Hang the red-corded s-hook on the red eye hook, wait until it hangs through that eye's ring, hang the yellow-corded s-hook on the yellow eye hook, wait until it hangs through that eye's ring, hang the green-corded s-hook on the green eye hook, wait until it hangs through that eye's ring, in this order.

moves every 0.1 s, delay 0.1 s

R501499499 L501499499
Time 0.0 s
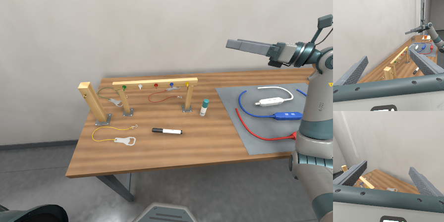C548 R557553380421507560560528575128e618618291 L397544325578507562562502422128e344606230

R501498499 L501498499
R501494499e500495500 L501494499e500494500
R501489499e499490500 L501488499e500489500
R501482498e499483500 L501482498e500482500
R501476498e499477500 L501476498e500477500
R501470498e500472501 L501470498e499471501
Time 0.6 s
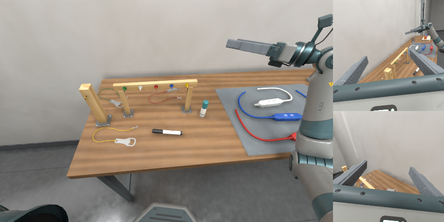C548 R557553380421507560560528575128e618618291 L397543325578507562562502422128e344605230

R501464499e501467503 L501464499e497467503
R501464499e501467503 L501464499e497466503
R501467499e501469502 L501466499e498468502
R501470499e500471501 L501469499e499470501
R501472499e499473500 L501471498e500472500
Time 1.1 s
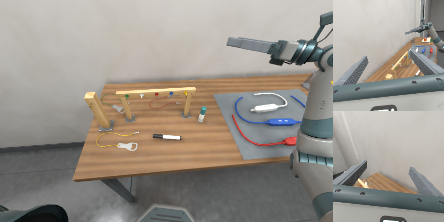C548 R557552380421507560560528575128e618617292 L397542325578507562562502422128e344604231

R501471498e499472500 L501471498e500472500
R500470498e499471500 L501470498e500471500
R500469498e500470500 L501469499e500470501
R501468499e500470501 L501468499e499469501
R501470499e500471500 L501470499e499470500
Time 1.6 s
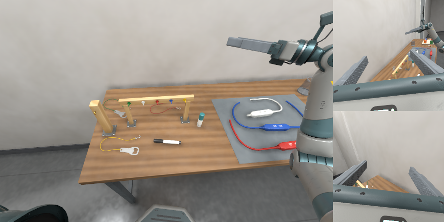C548 R557552379421507560560528575128e618617292 L397542325578507562562502422128e344604231

R501472499e499472500 L501472499e500472500
R501472499e499472500 L501472498e500472500
R501471498e499472500 L501471498e500472500
R501470498e499472500 L501470498e500471500
R501469498e500471500 L501469499e499470501
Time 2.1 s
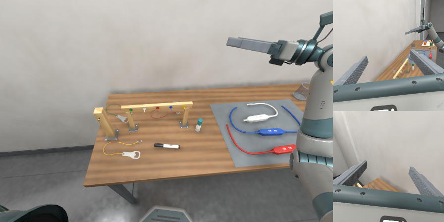C548 R557552380421507560560528575128e618617292 L397542325578507562562502422128e344604231

R501471499e500472500 L501470499e500470500
R501470499e500471500 L501470499e499470501
R501470499e499471500 L501470498e500471500
R501470498e499471500 L501469498e500470500
R501471498e499472499 L501471498e501471500
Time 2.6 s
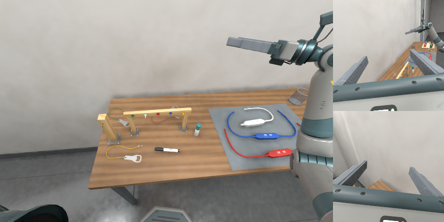C548 R557552380421507560560528575128e618617292 L397542325578507562562502422128e344604231

R501475498e498474497 L501475498e502473498
R501481499e498480497 L501481499e502479498
R501487499 L501487499e501486499
hold
hold
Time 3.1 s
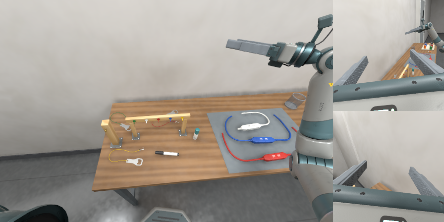C548 R557554380421507560560528575128e618618291 L397544325578507562562502422128e344606230

hold
hold
hold
hold
R501499498 B498502495
B493506486
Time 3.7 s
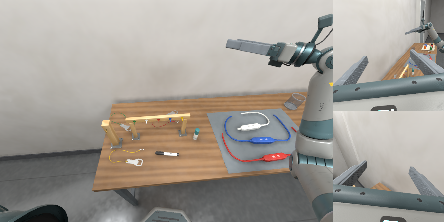C548 R557553380421507560560528575128e618618291 L397543325578507562562502422128e344605230

B488511475
B483516465
B479521456
L498499497 B475525448
B472528440
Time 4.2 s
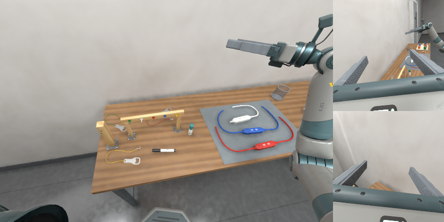C548 R557553379421507560560528575128e618618287 L397543324578507562562502422128e343606232

B469531433
B467534427
B465537422
B463538419
B463539418
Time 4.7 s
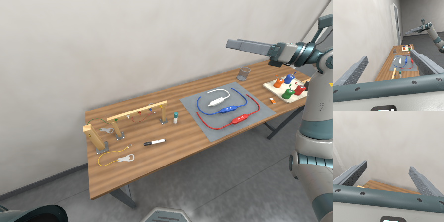C548 R557553379421507560560528575128e618618291 L397543325578507562562502422128e344606230

B463539418
B463539419
B464537421
B466536425
B468533430
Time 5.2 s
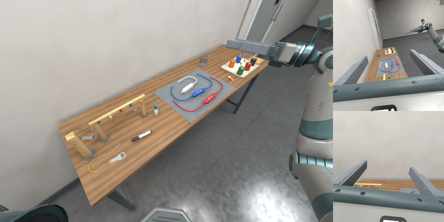C548 R557553380421507560560528575128e618618291 L397543325578507562562502422128e344605231

B470530436
B474526443
L502499499 B478522451
B482518461
B486514471
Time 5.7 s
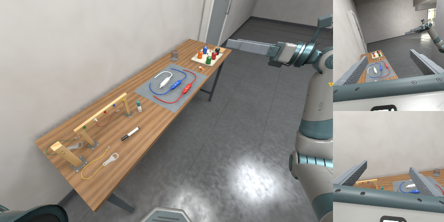C548 R557553380421507560560528575128e618618292 L397543325578507562562502422128e345605231

B490509480
hold
hold
hold
hold
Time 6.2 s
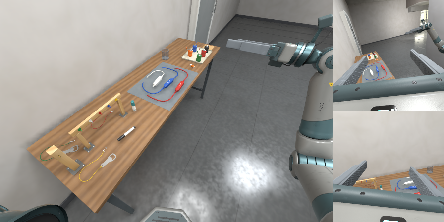C548 R557553380421507560560528575128e619618292 L398543325578507562562502422128e345605231

hold
hold
hold
hold
hold
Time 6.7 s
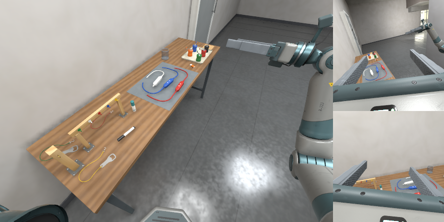C548 R557553379421507560560528575128e618618291 L397543325578507562562502422128e345606230

L501503502500500501500
L501508505499500502493
L500518511498500503500
L499527517496500505490
L499539526494500507500
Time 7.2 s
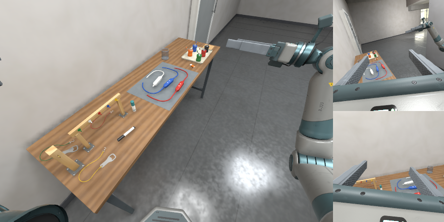C548 R557553380421507560560528575128e618618291 L397546326578509562562502422121e344606231

L498549533493500509489
L498559540492500510500e492487506
L497565544491500511490e490483509
L497569546491500512500e488478512
L497570546490500513489
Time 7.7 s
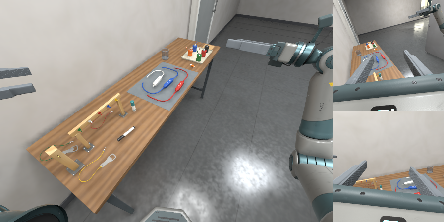C548 R557553380421507560560528575128e618618291 L396565340577522560561502421091e342602232

L497571546490499513500
L497571546490499513490
L497571547490499513500
L497569546491500513489
L497558539492500511500
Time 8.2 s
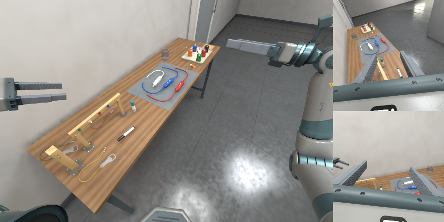C548 R557553379421507560560528575128e618618291 L395593359572542555561501420070e337592241

L497546530494499509500e490460532
L497536524495499507500e491457528
L498531520496499506500e493456528
L497528519496499506490e496465528
L497526517497499506500e500484524
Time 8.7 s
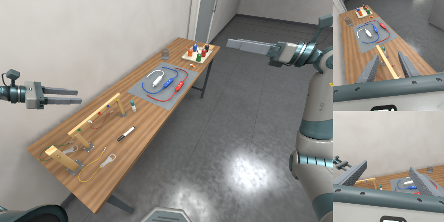C548 R557553379421507560560528575128e618618291 L395613372567555550560501420059e334577254

L496523516497499505500e505508522
L498522514497499505500e509526520
L499521514497500504500e512536519
L500521514497500504500e514539520
L500526518497500505493e519545525
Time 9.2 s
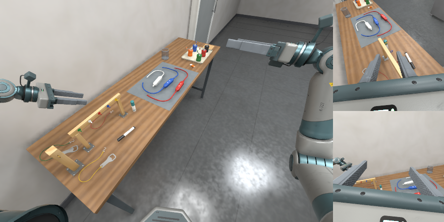C548 R557553379421507560560528575128e618618291 L393623378562562548560501420049e335578262

L500539527495500507500e526550536
L500553536493500509500e534550549
L499563544491500511500e540545559
L499568547491500512500
L499570547492500511500
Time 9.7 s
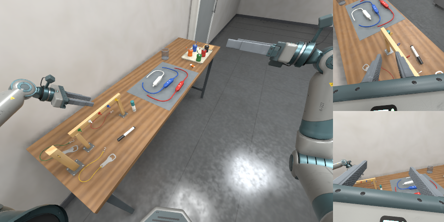C548 R557553379421507561560528575128e618618291 L392639390557570543560500420042e345596276

L501569543493500510500
L502567538494499509500
L504563533496499507500
L505556526497499505500
L505546518
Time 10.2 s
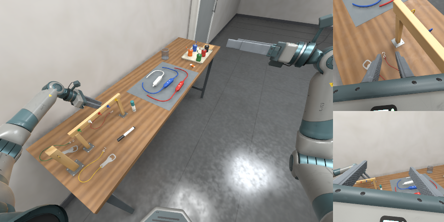C548 R557553379421507560560528575128e618618290 L392666407548580535559499419042e363607298

L504534511
L504523505
L502512502
hold
hold
